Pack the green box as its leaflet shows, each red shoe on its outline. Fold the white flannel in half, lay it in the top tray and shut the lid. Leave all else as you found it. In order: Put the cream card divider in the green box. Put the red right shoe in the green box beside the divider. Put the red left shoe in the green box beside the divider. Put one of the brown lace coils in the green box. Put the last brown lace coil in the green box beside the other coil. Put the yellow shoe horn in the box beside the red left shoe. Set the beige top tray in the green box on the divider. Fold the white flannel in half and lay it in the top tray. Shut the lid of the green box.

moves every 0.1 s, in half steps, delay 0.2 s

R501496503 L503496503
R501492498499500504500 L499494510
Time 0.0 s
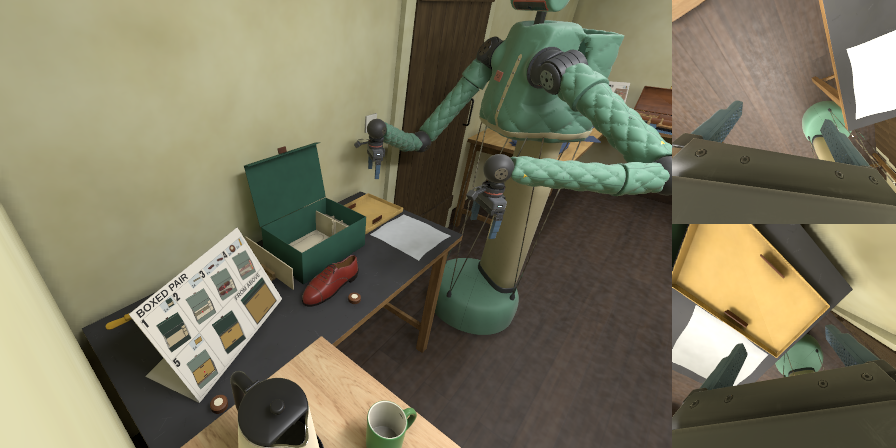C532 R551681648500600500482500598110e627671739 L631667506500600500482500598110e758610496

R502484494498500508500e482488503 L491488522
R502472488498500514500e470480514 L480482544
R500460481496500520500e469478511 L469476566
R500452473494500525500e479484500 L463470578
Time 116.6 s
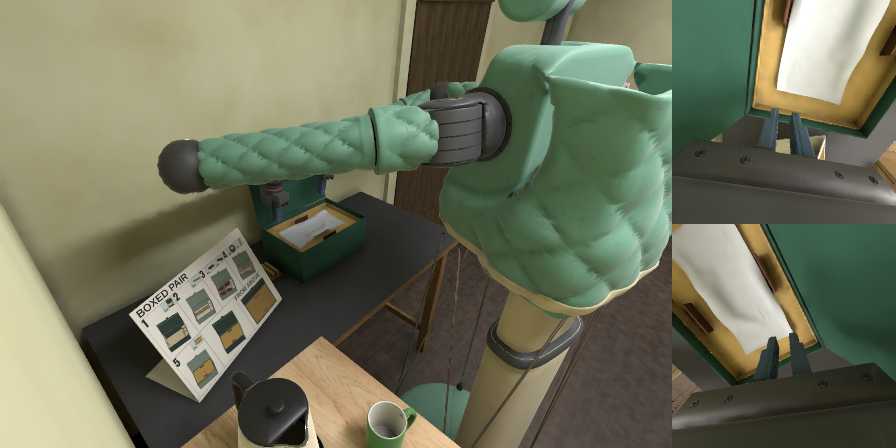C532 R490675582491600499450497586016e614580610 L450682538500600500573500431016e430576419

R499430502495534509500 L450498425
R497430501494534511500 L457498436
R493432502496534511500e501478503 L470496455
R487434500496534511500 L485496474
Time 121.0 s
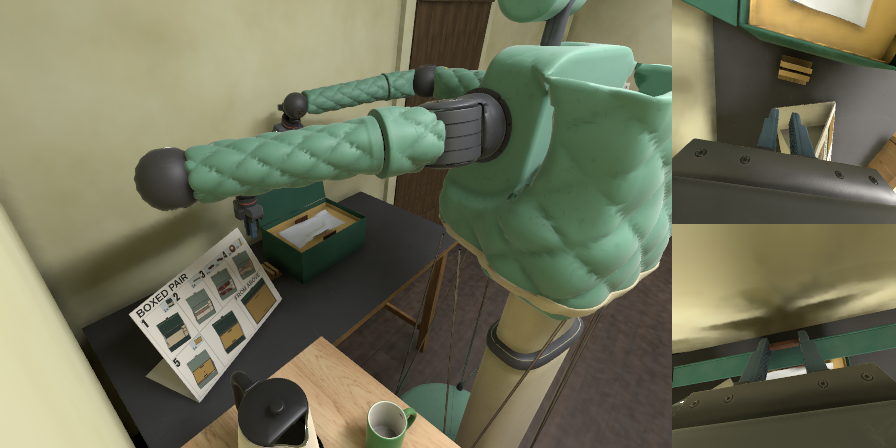C532 R451631586466588532569500572040e593565600 L432682511500600500573500431016e432572396

R505496497
R514494488501500503500e492502493
R529490476503500503500e500498500 Le497506516
R547488456505500506500e510498507
R562488442506500506500e517498512
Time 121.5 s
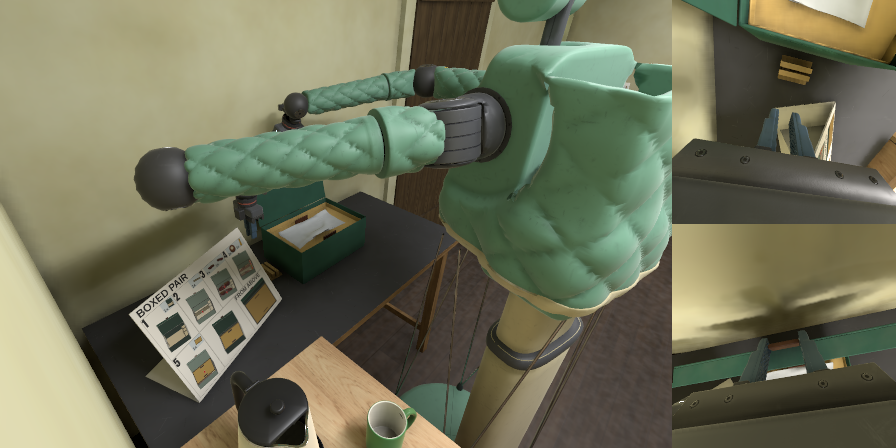C532 R452630586466588533569500572040e594564600 L432682511500600500573500431016e432571396

R571494434508500507500
R574500431508500507500
R575510429508498507500e518510510
R575516429508498507500e511512506
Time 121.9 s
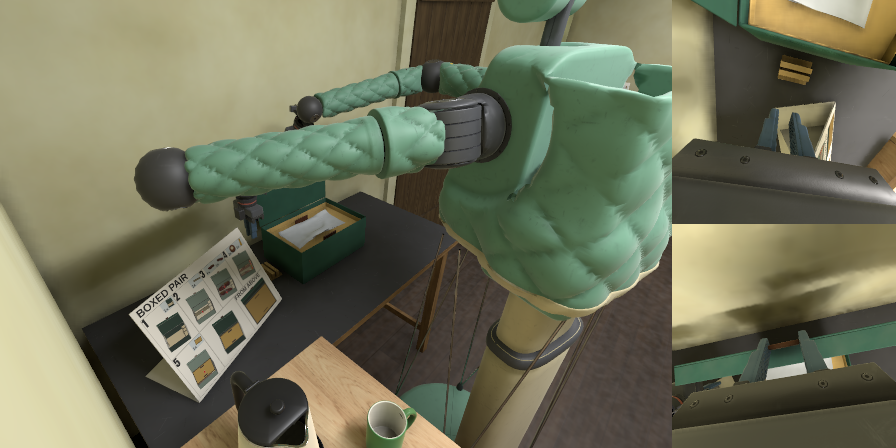C532 R462628577461584537569500572040e600562605 L432682511500600500573500431016e433572396

R572526433508500507500e506524502
R571532434508500507500e506534502
R569542436508498507500e501536498
R568548438510500507500e494540494
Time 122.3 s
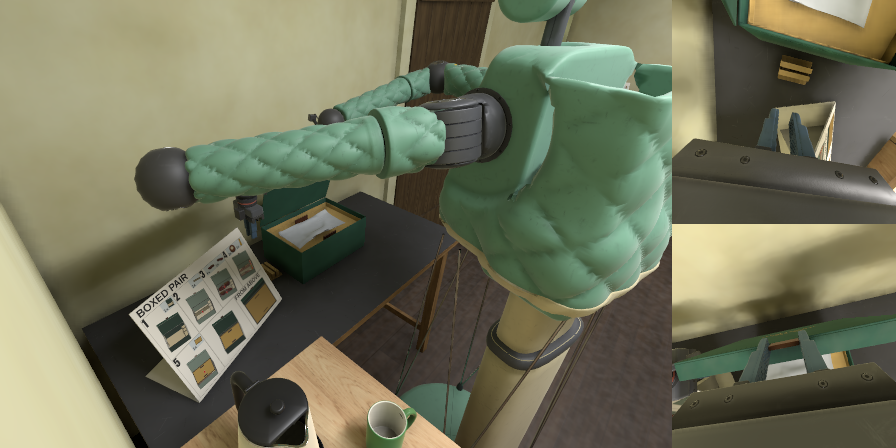C532 R477631562456579542569500572040e605564607 L432682511500600500573500431016e432572396

R562554442510500509500e490544491
R559562445510500509500e489554488
R556568450510500507500e488560486
R551574453510500509500e485560483
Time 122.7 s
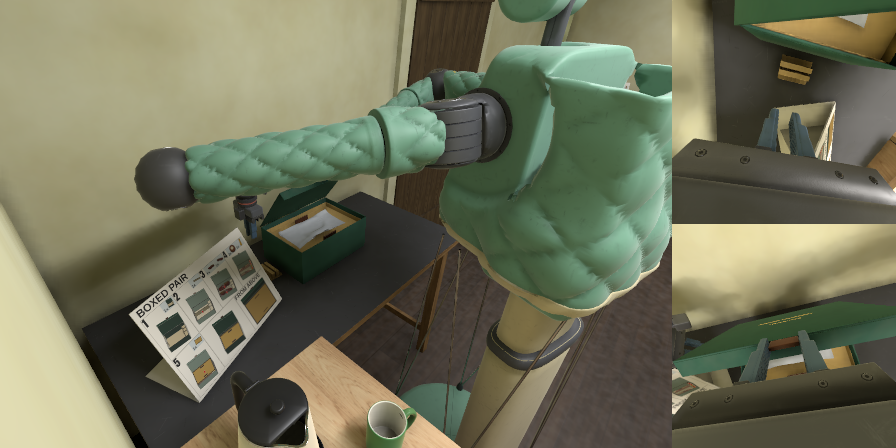C532 R492642548450572548569500572040e606571607 L432682511500600500573500431016e432572396

R547580458510500509500e483560480
R541582465508500507500e488566479
R535586469508500507500e490570478 L502496501
R531588474510500509500e488570473
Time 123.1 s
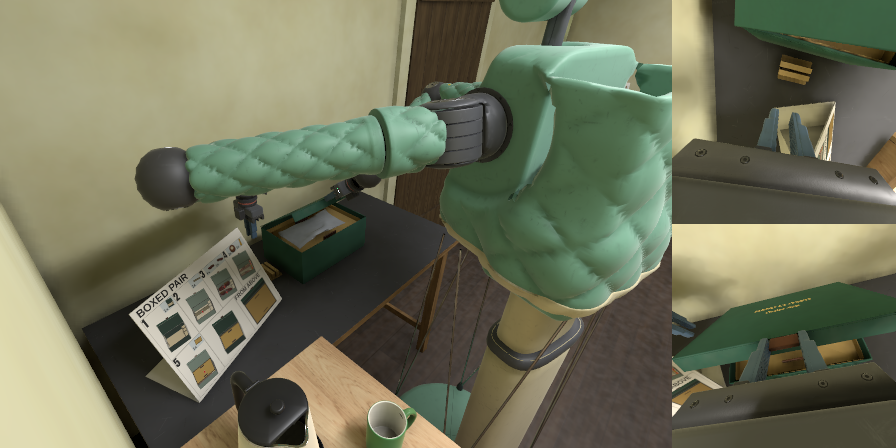C532 R502658538445564553569500572040e604583604 L432681511500600500573500431016e432572396

R526590479510500509500e488566473
R519582485508500507500e489558474
R514564490505500506500e494546479
R508542494503500503500e495530484
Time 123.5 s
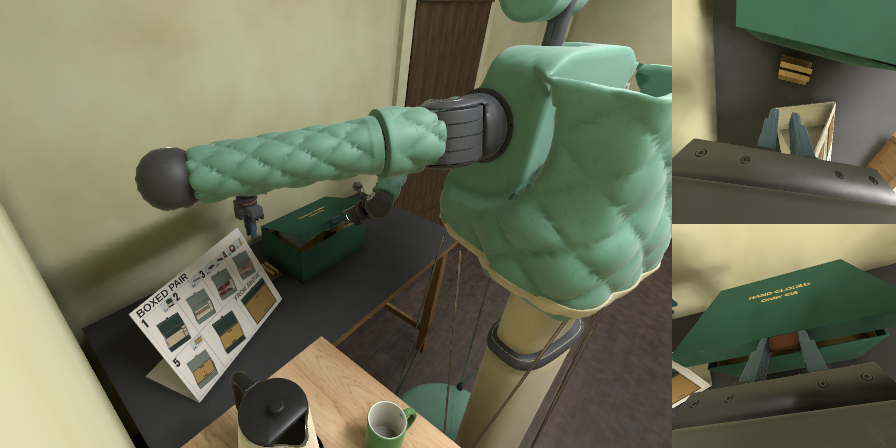C532 R508677532440557557569500572040e602598599 L432681512500600500573500431016e432572397

R508528496502500501500e495520488
R505520497502500501500
R505516497502500501500
R505510497
